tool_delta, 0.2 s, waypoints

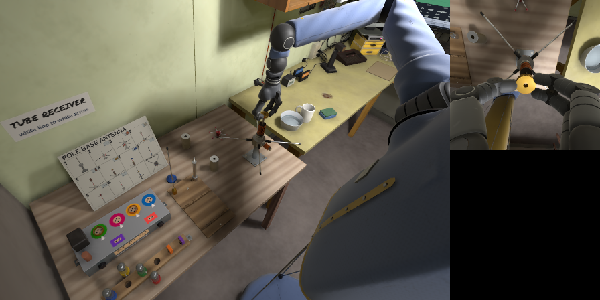R 227 714 867, 1 100 1, 73 -1 68, 26, tips 0 -25 158, 15 23 160, -15 22 160. Base. Camera 1837, 5 74 67, 100 -6 0

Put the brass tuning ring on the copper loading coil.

R502500502500501500485t500505498i500494497m500496498 B500500500
